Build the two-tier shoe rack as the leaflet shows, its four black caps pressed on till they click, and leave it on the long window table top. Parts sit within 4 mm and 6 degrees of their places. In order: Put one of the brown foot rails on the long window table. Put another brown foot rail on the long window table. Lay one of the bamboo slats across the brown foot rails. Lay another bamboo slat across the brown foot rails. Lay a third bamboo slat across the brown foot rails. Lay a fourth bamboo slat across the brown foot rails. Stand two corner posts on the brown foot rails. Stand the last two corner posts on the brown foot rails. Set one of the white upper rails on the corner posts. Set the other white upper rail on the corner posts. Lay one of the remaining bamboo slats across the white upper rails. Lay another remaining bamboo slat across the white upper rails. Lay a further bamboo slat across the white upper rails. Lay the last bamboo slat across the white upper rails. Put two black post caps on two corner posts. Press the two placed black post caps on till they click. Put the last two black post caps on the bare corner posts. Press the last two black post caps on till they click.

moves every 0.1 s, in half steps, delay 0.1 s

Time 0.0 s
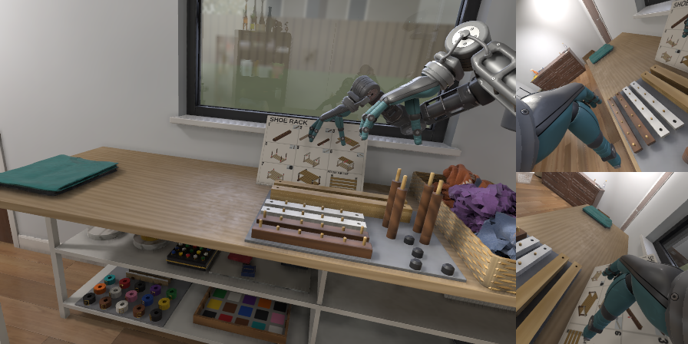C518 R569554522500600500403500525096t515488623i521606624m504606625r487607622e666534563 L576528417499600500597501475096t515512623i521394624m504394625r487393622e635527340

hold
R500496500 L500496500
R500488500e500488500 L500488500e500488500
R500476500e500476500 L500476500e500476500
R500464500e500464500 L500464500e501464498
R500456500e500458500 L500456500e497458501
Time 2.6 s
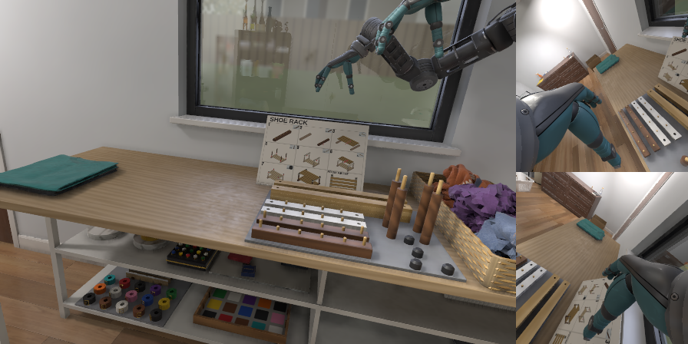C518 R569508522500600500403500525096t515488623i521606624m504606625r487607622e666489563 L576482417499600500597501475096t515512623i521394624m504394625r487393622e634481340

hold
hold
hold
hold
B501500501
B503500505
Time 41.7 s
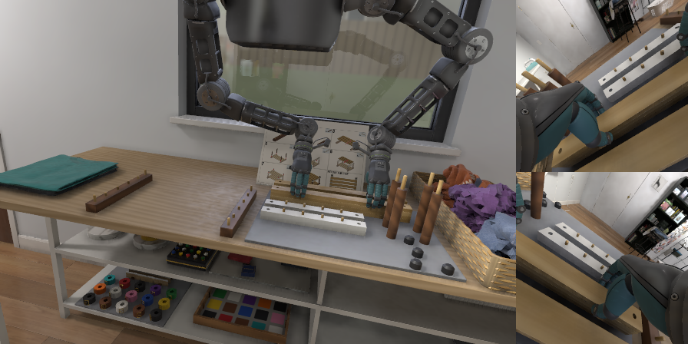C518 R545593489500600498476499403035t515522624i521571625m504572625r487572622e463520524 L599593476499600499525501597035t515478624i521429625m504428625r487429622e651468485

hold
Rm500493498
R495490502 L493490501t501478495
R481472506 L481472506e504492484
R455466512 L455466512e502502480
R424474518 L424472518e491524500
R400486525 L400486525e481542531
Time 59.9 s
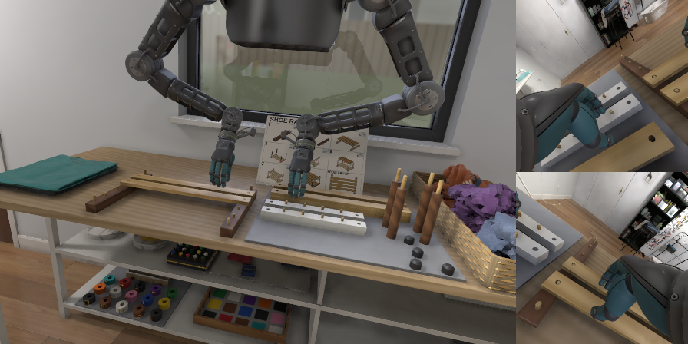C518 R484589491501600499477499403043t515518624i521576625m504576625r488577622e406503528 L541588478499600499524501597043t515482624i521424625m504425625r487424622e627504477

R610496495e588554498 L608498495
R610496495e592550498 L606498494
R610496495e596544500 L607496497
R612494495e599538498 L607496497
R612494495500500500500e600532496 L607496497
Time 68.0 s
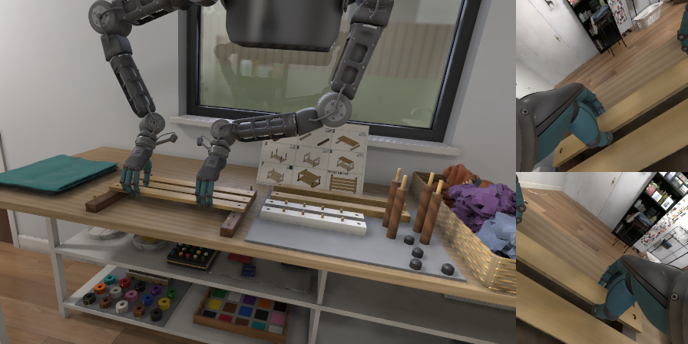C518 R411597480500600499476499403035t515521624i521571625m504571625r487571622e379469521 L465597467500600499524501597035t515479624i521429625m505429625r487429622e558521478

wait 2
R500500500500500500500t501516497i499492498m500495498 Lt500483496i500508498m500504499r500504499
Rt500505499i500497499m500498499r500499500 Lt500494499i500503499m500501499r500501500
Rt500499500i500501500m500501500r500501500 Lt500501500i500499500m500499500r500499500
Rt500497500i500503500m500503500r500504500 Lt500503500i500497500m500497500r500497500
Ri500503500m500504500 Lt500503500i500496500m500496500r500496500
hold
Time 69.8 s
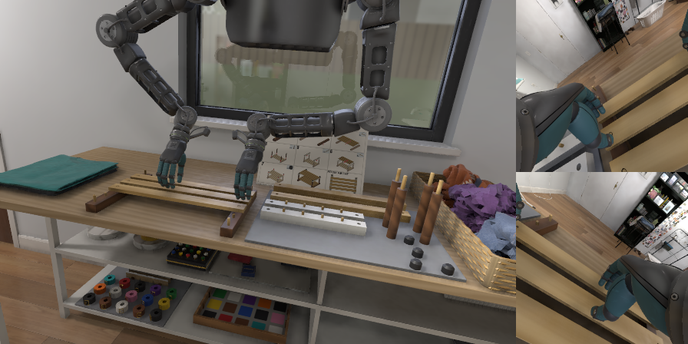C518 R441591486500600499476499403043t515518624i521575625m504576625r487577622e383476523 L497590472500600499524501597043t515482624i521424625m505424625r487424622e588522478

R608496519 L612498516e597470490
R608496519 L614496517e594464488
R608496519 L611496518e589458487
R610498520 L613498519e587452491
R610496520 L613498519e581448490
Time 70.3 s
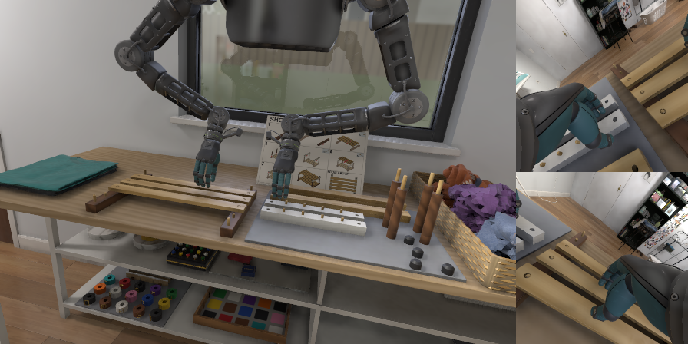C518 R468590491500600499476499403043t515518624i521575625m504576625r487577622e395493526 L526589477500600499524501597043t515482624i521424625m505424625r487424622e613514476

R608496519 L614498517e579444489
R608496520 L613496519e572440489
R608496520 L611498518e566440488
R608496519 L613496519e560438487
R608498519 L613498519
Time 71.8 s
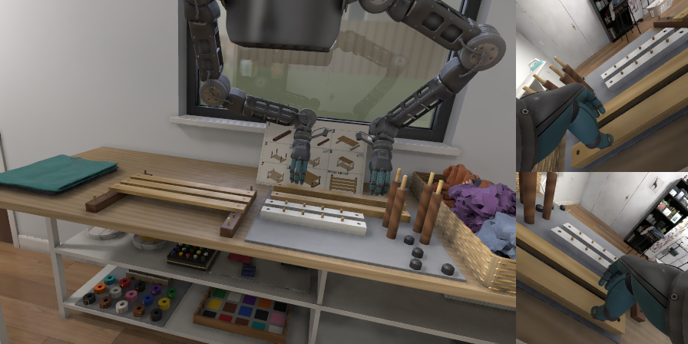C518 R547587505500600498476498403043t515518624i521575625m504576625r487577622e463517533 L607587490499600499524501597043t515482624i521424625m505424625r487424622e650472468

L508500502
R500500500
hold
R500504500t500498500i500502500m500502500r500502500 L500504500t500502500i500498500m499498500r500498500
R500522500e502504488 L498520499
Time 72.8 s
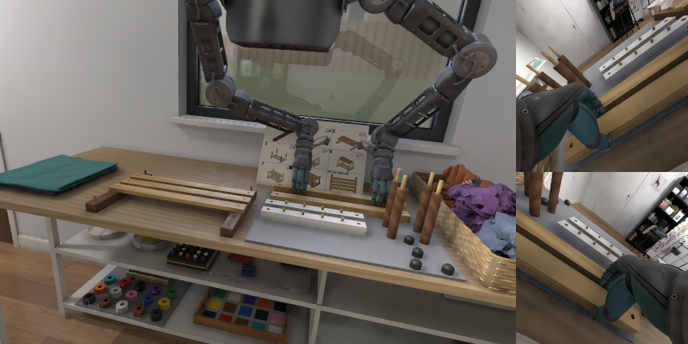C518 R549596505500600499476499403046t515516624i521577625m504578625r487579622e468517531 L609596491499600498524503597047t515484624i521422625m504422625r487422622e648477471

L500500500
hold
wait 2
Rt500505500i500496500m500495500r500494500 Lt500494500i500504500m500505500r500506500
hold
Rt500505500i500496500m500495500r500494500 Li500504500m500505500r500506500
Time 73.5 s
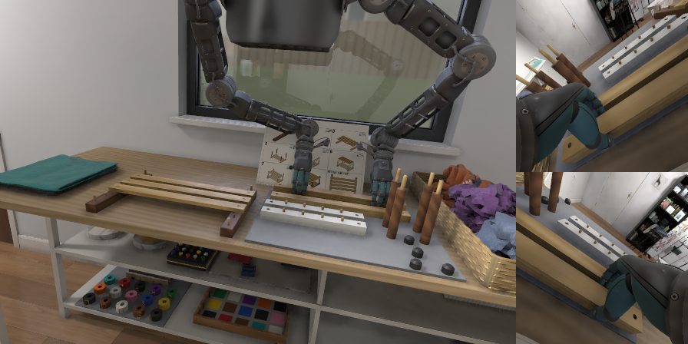C518 R549596505501600499476499403045t515517624i521576625m504577625r487577622e469517530 L609596490499600498524502597045t515483624i521423625m504423625r487423622e647478471

Rt500504500i500496500m500495500r500494500 Lt500501500i500504500m500505500r500506500
Rt500499500m500495500r500499499 Li500504500m501500500r500501500
Rt501500500i500501500m501500500r500498499 Li500504500m500499500
Rt501510498i500498499m500499499 Li500504500
Rt501519497i500493499m500497499 Lt500494499i500501500m500503500r500502499
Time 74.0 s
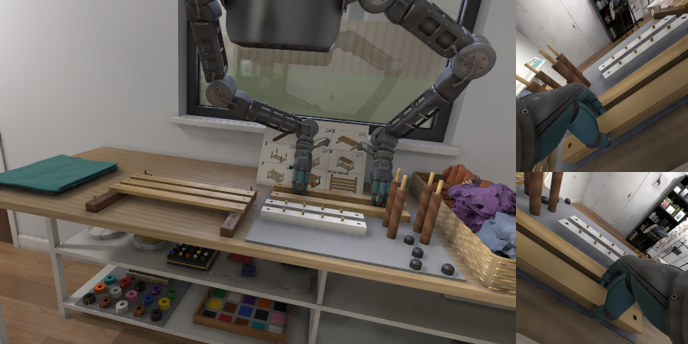C518 R549596505501600499476499403038t515518624i521572625m504572626r487571621e469517530 L609596490499600498524502597039t515482625i521429625m504427625r487428622e647478471

Rt502523495i499489498m500494498r501497499 Lt501485498i500505499m500505499r500503499
Rt502521495m500493498 Lt501478495i500510497m500507498r500503499
Rt502521495i499488498m500491498 Lt501478495i499512497r501503499
Lt501478494i499513497m500508498
Rm501492498
Ri500489497
R490490501 L492490502t502478495m501507498
R476474507 L477474505e502494492
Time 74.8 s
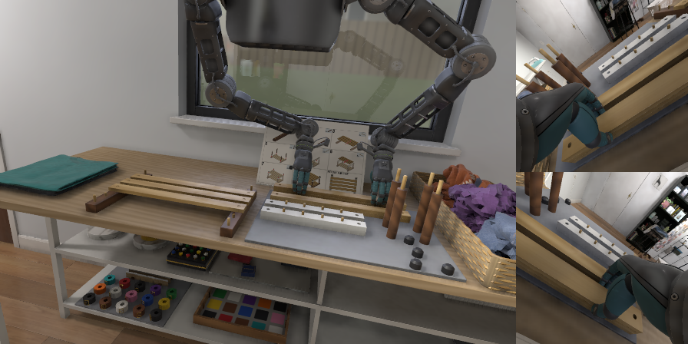C518 R549596505501600499476499403035t515521624i521571625m504571625r488572621e468517530 L609596490499600498524502597035t515479624i521430625m503430625r488429621e647478471

R448468515 L449468513
R418474521 L418474521
R391484520499500502500e391496515 L392484523
R381486512e384492507 L381488512
R383488497 L383488497
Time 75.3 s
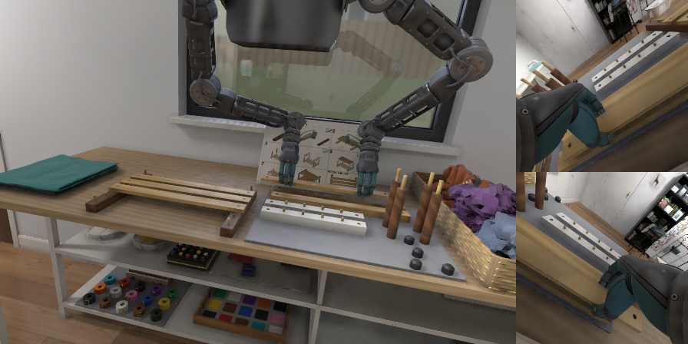C518 R533590509501600499477499403035t515521624i521571625m504571625r488571621e451517534 L594590494499600498524502597035t515479624i521430625m504430625r488429621e646481472

R385488485 L385486485
R386492474 L386490474502500501500
R387496465e399470481 L387494465e461550501
R390498460 L390498460e455554498
R390500455 L389500457e450556500
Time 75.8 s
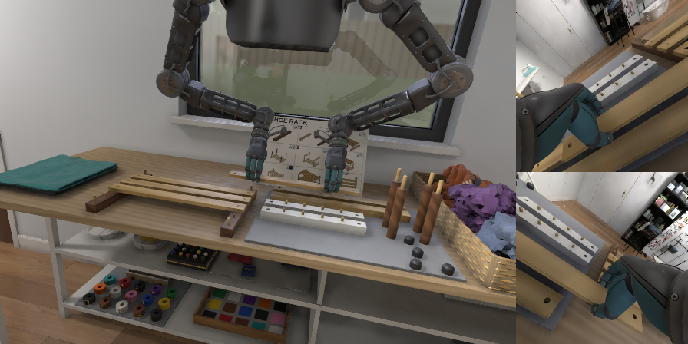C518 R504588504500600499477499403035t515521624i521571625m504571625r488571621e423511533 L564588490499600498524502597035t515479624i521430625m504430625r488429621e638493475

R391500458 L391500458e443556503
R392502456 L389500457
R392502456 L389500457
R392502456 L390500455
R391500458 L391500458e422550496
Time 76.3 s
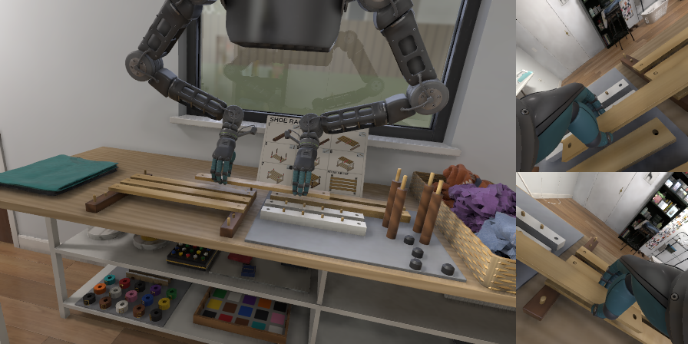C518 R476588493500600499477499403035t515521624i521571625m504571625r488571621e400499527 L536588478499600498524502597035t515479624i521430625m504430625r488429621e623507476

R391500458 L389500457e415546492
R390500455 L390500455e413542493
R392500456 L392500456e410536494
R392502456 L392500456e406532492
R391502458 L391500458e402526492
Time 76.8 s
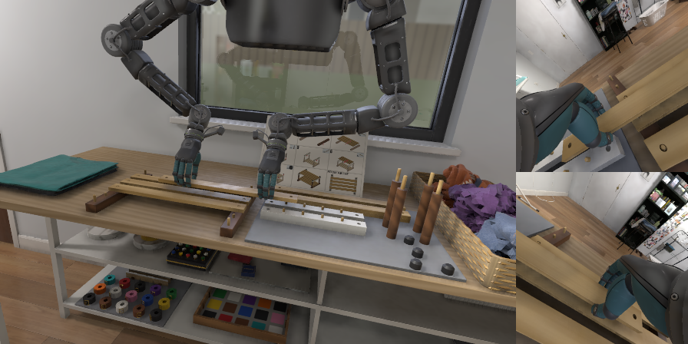C518 R448588482500600499477499403035t515521624i521571625m504571625r488571621e385482522 L508588467500600498524502597035t515480624i521430625m504430625r488429621e602518474

R389500457 L389500457e400522491
R391500458 L389500457e398514490
R393500457 L393500457e399508488
R397502459 L397500459e402500487
R417508468r499497500 L417508468i500512497r499502500
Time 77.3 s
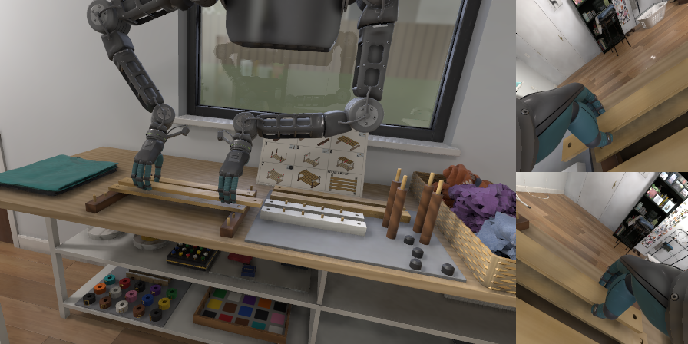C518 R420589471500600499477499403035t515521624i521571625m504571625r488571621e378467519 L480589456500600499524502597035t515480624i521430625m504430625r488429621e576523471

R445520479 L445518479
R478522490 L478522490
R495514497 L495512497
L498502499
hold
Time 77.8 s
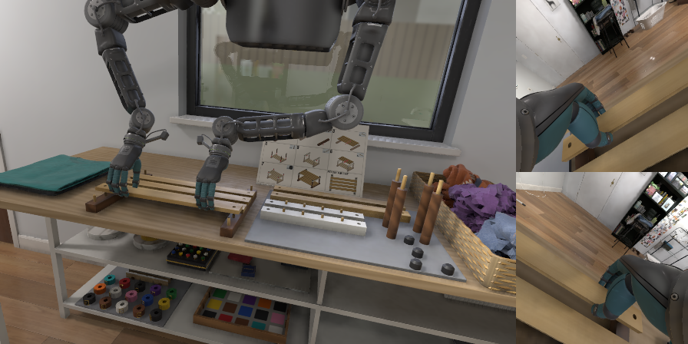C518 R407592466501600499477499403035t515521624i521571625m504571625r487571622e377466518 L468592451500600499524501597035t515479624i521430625m504430625r487429622e563522470

hold
L502502501
R501502498 L500504500
R501504498 L500506500
R501506498 L501506498
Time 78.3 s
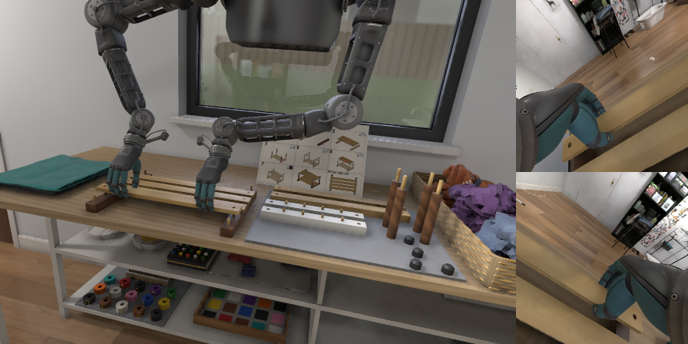C518 R407593466500600499477499403035t515521624i521571625m504571625r487571622e377466518 L468593451499600499524501597035t515479624i521430625m504430625r487429622e563522470

R500506500 L500506500
R502508501 L500508500e497498489
R500510500 L500508500e494498483
R500510500 L501510498e494498481
R500510500 L500510500e493500487
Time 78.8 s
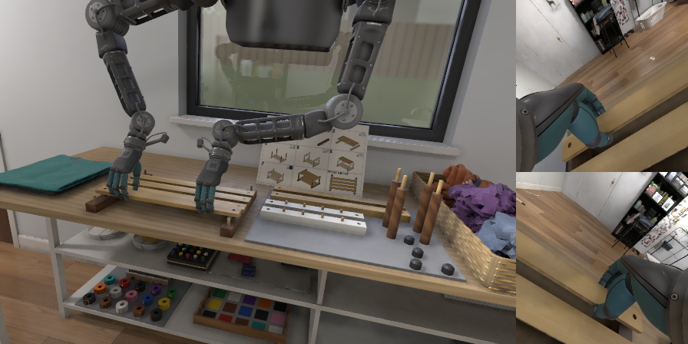C518 R407595466500600499477499403035t515521624i521571625m504571625r487571622e378468518 L468595451499600499524502597035t515479624i521430625m504430625r487429622e562522468

R500510500 L499510502
R500510500 L500510500
R500510500 L501510498
R500508500 L500508500
hold
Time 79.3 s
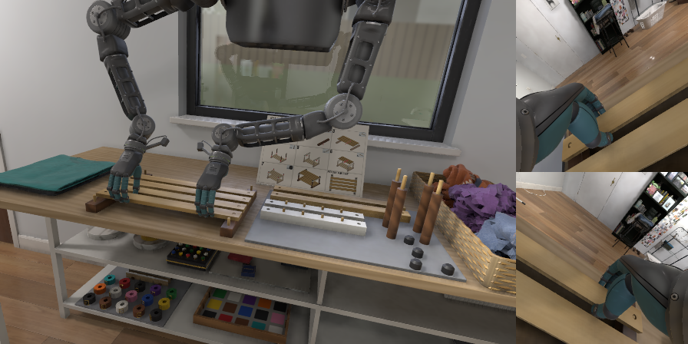C518 R408598466500600499477499403035t515521624i521571625m504571625r487571622e379470518 L468597451499600499524501597035t515479624i521430625m504430625r487429622e561522467

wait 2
Rt501517496i500492498m500495498 L500502500498500499500t502483497i500510498m500505499
Rt500506499i500497499m500498499r500499500 Lt500494499i500503499m500502499r500501500
Rt500499500i500501500m500501500r500501500 Lt500501500i500499500m500499500r500499500
Rt500497500i500503500m500503500r500503500 Lt500503500i500497500m500497500r500497500
Ri500502500 Lt500502500r500497500
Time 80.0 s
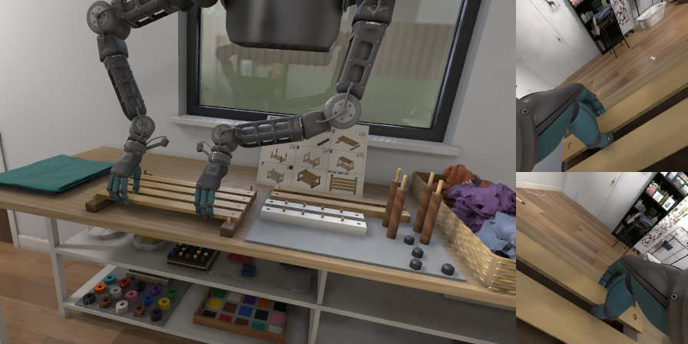C518 R407598466500600499477499403037t515520624i521572625m504572625r487572622e379470518 L468598451500600498524502597037t515481624i521429625m504429625r487429622e561522467

hold
R502498501r500501500 L502498501
R512480500501500498500 L504484500
R526462498501498498500t500501500 L513472501502502501500
R557460495499496497500 L530466500501504503500
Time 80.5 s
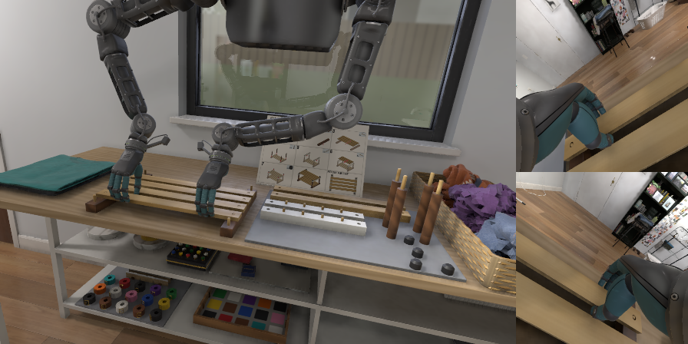C518 R409595466501600499477499403041t515518624i521574625m504574625r487575622e378470518 L468596451500600498524502597041t515483624i521427625m504427625r487426622e562522467

R588470494498494495500 L552468501503506504500t500499500i500499500m500499500r500499500
R609478494499492493500r501500500 L570472502503506504500e586500481
R610478492499492493500 L577476501502508505500r501499500
R610478492499492493500e513536489 L577476501502508505500t500499500
R610478495499492493500 L580478503503508506500
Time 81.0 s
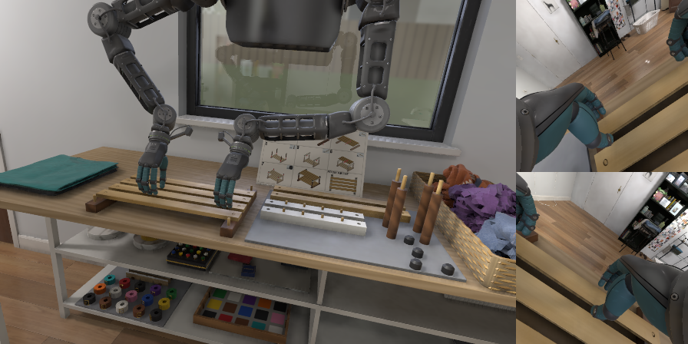C518 R432588464505600498482499402040t515519624i521574625m504574625r488575622e379471518 L483588451496600500529502596041t515482624i521426625m504426625r487425622e579522464

R610478492498492495500i500501500 L579476502503508506500
R610478492500492496500 L580478500502510505500
R610478492501492494500 L579476502503510504500e589466480
R608478491499492493500 L580478500504508505500e587460479
R608478491499492493500 L578476499503508506500e586456481
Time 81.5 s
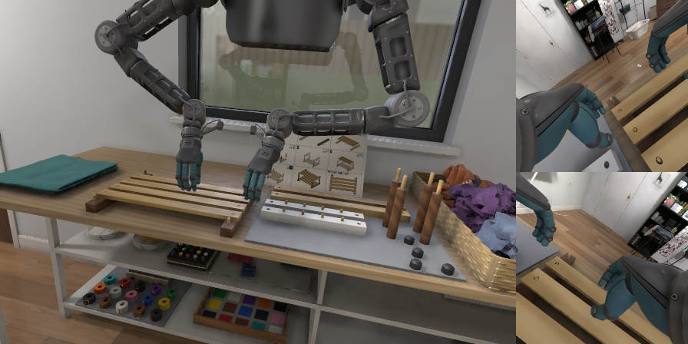C518 R461582462511599499489500401040t515519624i521575625m504574625r488575622e385483515 L503582452491600503537501593040t515481624i521426625m504426625r488425622e604516460

R609478494498492495500 L579478502503508506500e586450485
R610478492498492495500 L579476502502508505500e582444488
R610478492499492493500 L578476499502508505500e579438489
R610478492501492494500 L579478502503508506500e576432491
R609478494500492496500 L580478500503508506500e573426492
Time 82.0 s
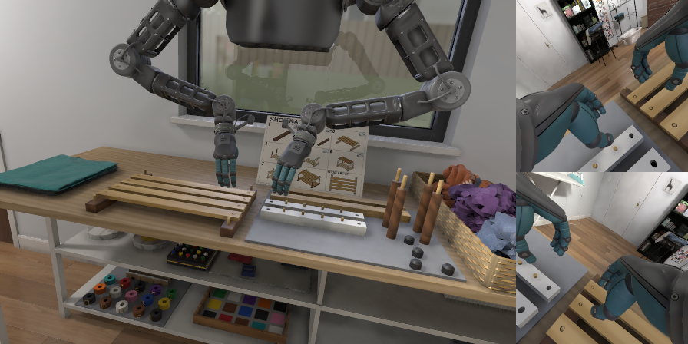C518 R489576461516599499496500400040t515519624i521575625m504574625r488575622e396499512 L523576452486599505544501590040t515481624i521426625m504426625r488425622e625503456

R610478492498492495500e569554474 L579478502503508506500e567420494
R607478493499494493500e571550475 L575478500502508505500
R601480491499494493500e572544478 L566480500503508504500
R592482494500494496500e570540481 L556482501503506504500
R574486495500494496500 L541486500
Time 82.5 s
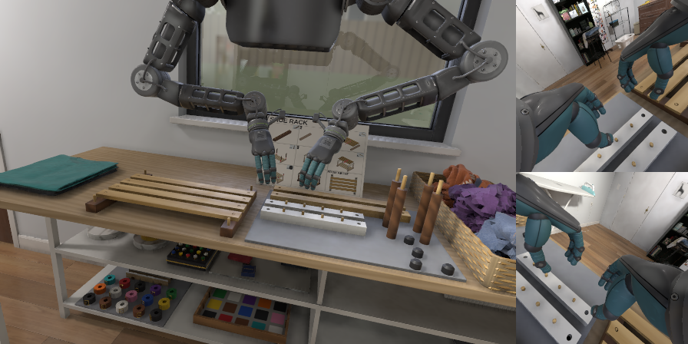C518 R516571459521598500502499400040t515519624i521575625m504574625r488575622e414513506 L542570453482598509550501587040t515481624i521426625m504426625r488425622e642483455

R552488497 L530492500501502503500
R523494499
R507498499500498500500 L504498500
hold
L500500500
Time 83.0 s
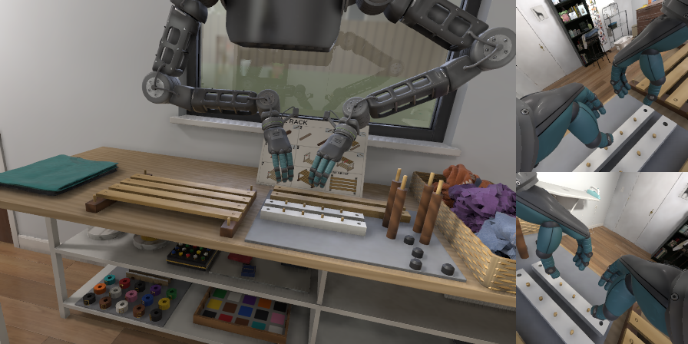C518 R525569458523597501505500400040t515519624i521575625m504574625r488575622e423517504 L547568453480598510551502586040t515481624i521426625m504426625r488425622e646475455

L500500500
R500490500e498490499 L500490500e500490500
R500474500e498472499 L500474500e500474500
R500456500e500458500 L500458500e500458500
R500448500e500454500 L500450500e500452500
R500448500e500456500 L500448500e503452499
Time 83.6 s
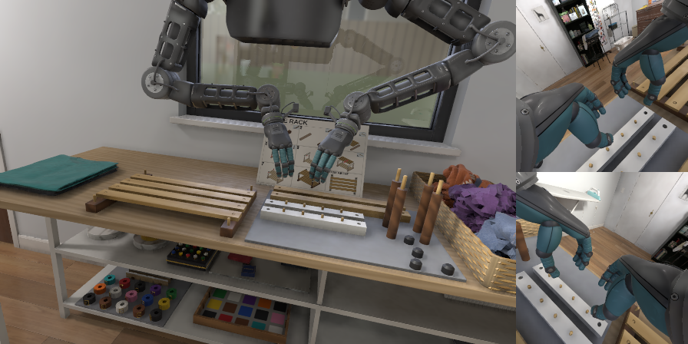C518 R525564458523597501505500400040t515519624i521575625m504574625r488575622e423513504 L547563453480598510551502586040t515481624i521426625m504426625r488425622e646470455

R500456500e500458500 L501456498e500456500
R500470500e500460500 L500470500e497466501
Re500476500
hold
L500500500
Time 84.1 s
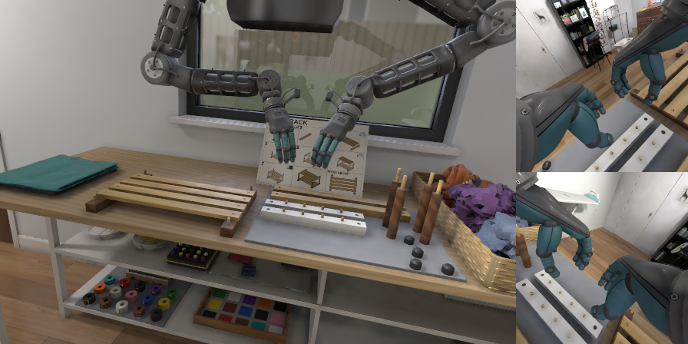C518 R525554458523597501505500400040t515519624i521575625m504574625r488575622e423503504 L547554453480598510551502586040t515481624i521426625m504426625r488425622e646461455

hold
hold
B500501500
B500507500
B500518500
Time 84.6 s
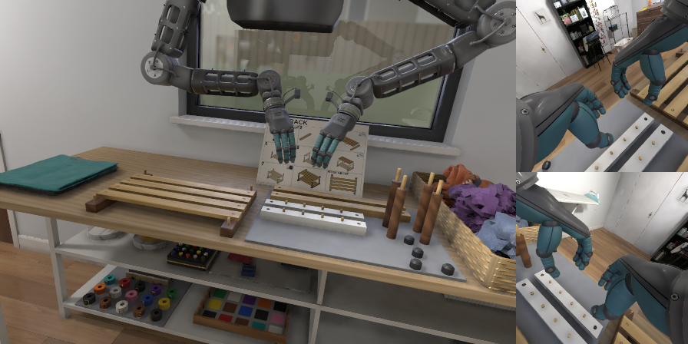C518 R525555458523597501505500400040t515519624i521575625m504574625r488575622e423503504 L547554453480598510551502586040t515481624i521426625m504426625r488425622e646461455

B500531500
B500543499
B501552499
B501559499
B500565499
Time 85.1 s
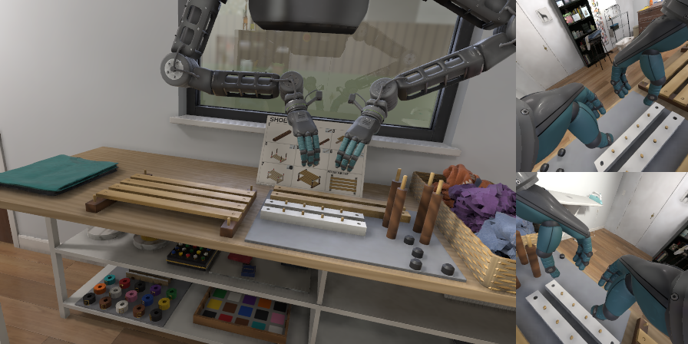C518 R544555454523597501505500400040t515519624i521575625m504574625r488575622e439503500 L566554449480598510551502586040t515481624i521426625m504426625r488425622e662461451

B500569499
B501571499
B501570499
B500566499
B500561500
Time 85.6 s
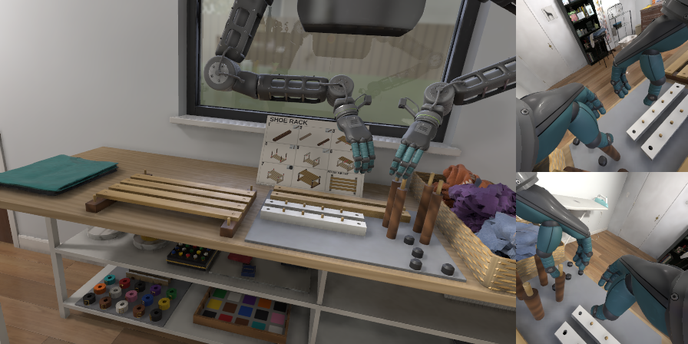C518 R579554445523597501505500400040t515519624i521575625m504574625r488575622e473503492 L600554440481598510552502586040t515481624i521426625m504426625r488425622e696461442

B500554500
B500546499
B500536499
B500524500
B500512500
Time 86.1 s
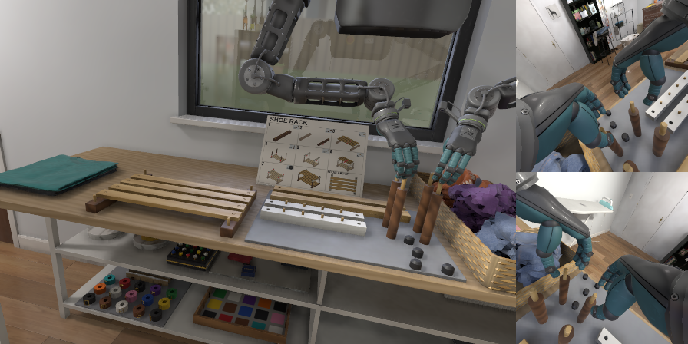C518 R602554440523597501505500400040t515519624i521575625m504574625r488575622e499503486 L624554434481598510552502586040t515481624i521426625m504426625r488425622e722461436

hold
hold
hold
hold
hold
R500524500 L500524500
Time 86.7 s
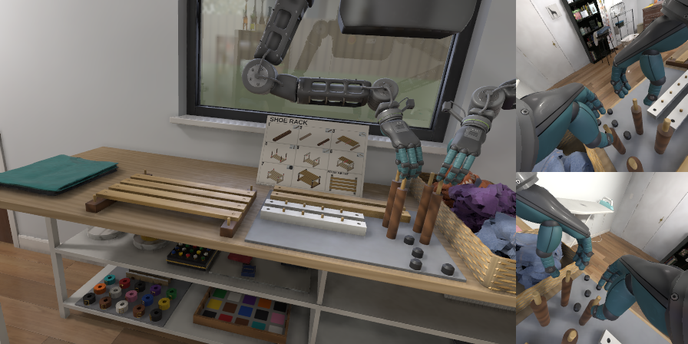C518 R604554439523597501505500400040t515519624i521575625m504574625r488575622e502503485 L625554434480598510552502586040t515481624i521426625m504426625r488425622e724461435

R501550498498498499500 L500550500
R501568498 L500568500
R500568500e509504496 L500570500
R500560500 L500560500
R498546499 L498546499
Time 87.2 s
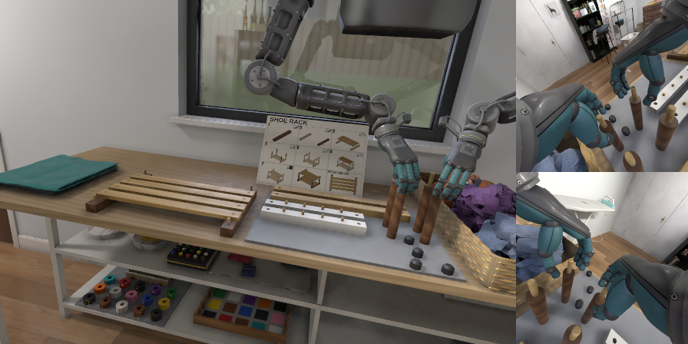C518 R604566439523597500505499400040t515519624i521575625m504574625r488575622e503504486 L625566434480598510552502586040t515481624i521426625m504426625r488425622e721468436

R500524500 L500524500
hold
hold
hold
R500500500t500505500i500496500m500495500r500495500 L500500500t500495500i500505500m500505500r500505500
hold
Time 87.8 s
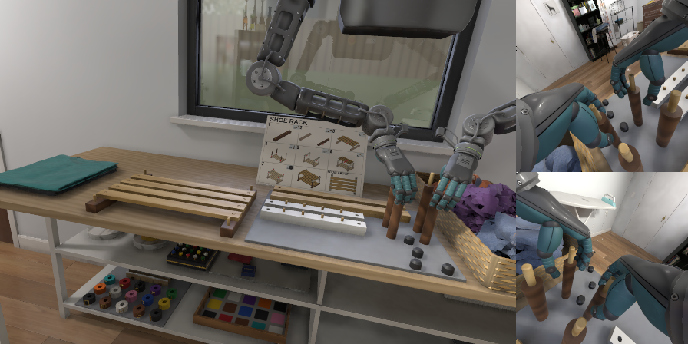C518 R604572439523597500505499400040t515519624i521575625m504574625r488575622e505504485 L625572434480598510552502586040t515481624i521426625m504426625r488425622e719471437

Rt500505500i500496500m500495500r500495500 Lt500495500i500505500m500505500r500505500
Rt500504500i500496500m500495500r500495500 Lt500496500i500505500m500505500r500505500
Rt500504500m500495500r500495500 Lt500496500i500505500m500505500r500505500
Rt500504500i500496500m500495500r500495500 Lt500496500i500505500m500505500r500505500
Rt500505500i500497501m500495500r500495500 Lt500495500i500505500m500505500r500505500
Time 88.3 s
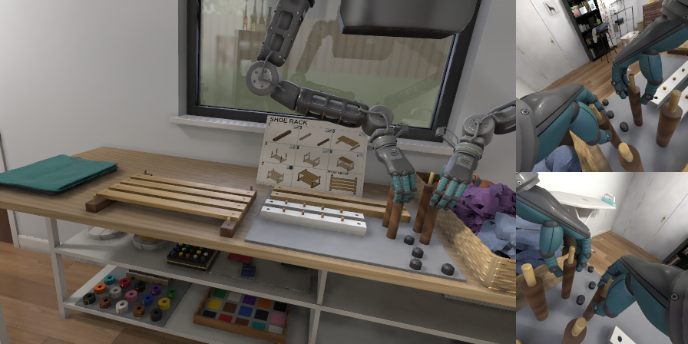C518 R604573439523597500505499400026t515526624i521568625m504566625r488567622e505504485 L625572434480598510552502586025t515474625i521434625m504434625r488433622e719471437

Rt500505500i500496501m500495500r500495500 Lt500498500i500503500m500505500r500505500
Rt500499500i500495500m500500499r500495500 Li500501500m500501500r500506500
Ri500493499m500500499r500495500 Lt500493498i499503499m500501499
Rt500504499i500498499m500498499 Lt501488497i499506498m500502499
Rt501511497i500497499m500496499 Lt501486496i499508497m500504498
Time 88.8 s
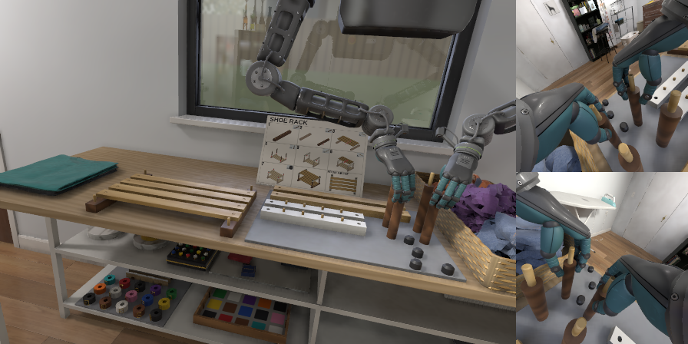C518 R604572439523597500505499400022t515526625i521563626m504564625r488559622e505504485 L625572434480598510552502586021t515473625i521436626m504437626r488441622e719471437

Rt501515497i499496499m500496499
Rt501512497 Lt501487496i500509497m500505498r500501500
Rm500495499 Li500509498
Ri500493498
Rt500511497
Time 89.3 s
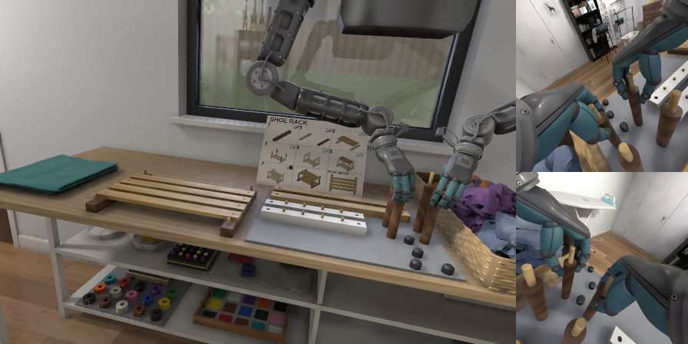C518 R604572439523597500505499400019t516529624i521564626m504563626r488557622e505504485 L625572434480598510552502586019t516471624i521437625m503437625r488443622e719471437

hold
R500498500 L500498500
R500484500t500512497m501495498 L500482500
R500466500m501494498 L500464500
R500450500 L501450498
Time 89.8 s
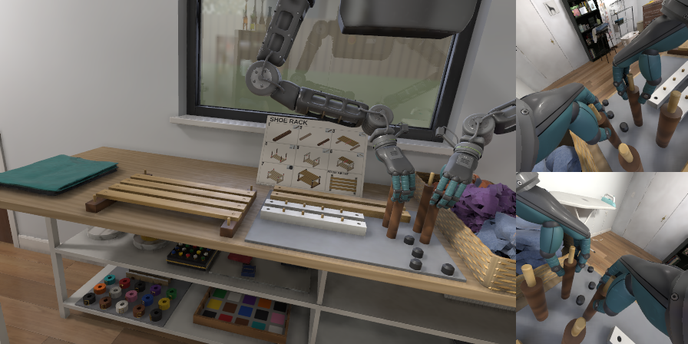C518 R604571439523597500506499400019t515529624i521563626m504563626r488557622e504504486 L625571434480598510552502586019t515471624i521437626m503437625r488443622e720471437

R500444500t501513497i499493498e491496495 L501446498
R500452500t501514496i499492497m500493497 L500452500
R500466500 L500466500
R500482500i500492498 L499482502
Ri500493498 L500494500
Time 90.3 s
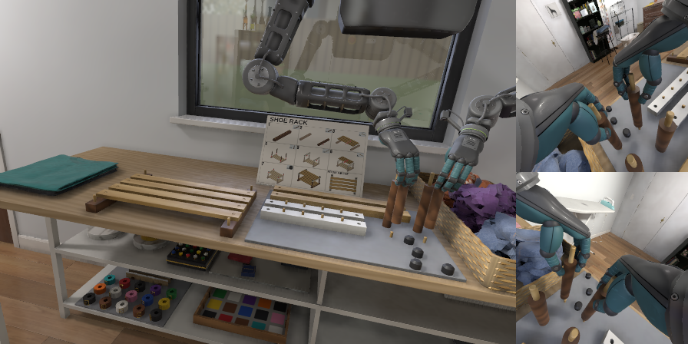C518 R604560439523597500506499400018t515529625i521563625m504563626r488557622e502503485 L625559434481598510552502586019t515471624i521437626m503437625r488443622e723464436

hold
Lt500488497
B500499500
B500495500
B500489500
